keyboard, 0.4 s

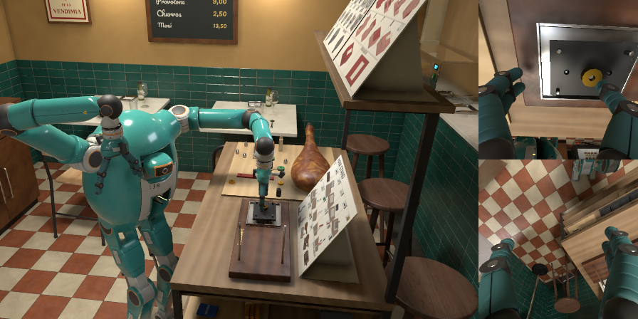R -365 574 1068, 0 100 0, 57 0 82, 126, tips 0 -75 146, 12 74 147, -12 74 147. L 105 811 1359, 0 100 -1, -11 -1 -99, 104, tips 0 63 145, 12 -58 147, -12 -58 146. Base. Camera 1767, 1 42 91, 100 -1 0

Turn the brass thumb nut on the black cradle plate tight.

L> d10 w21 x5 thumb 0 -2 1
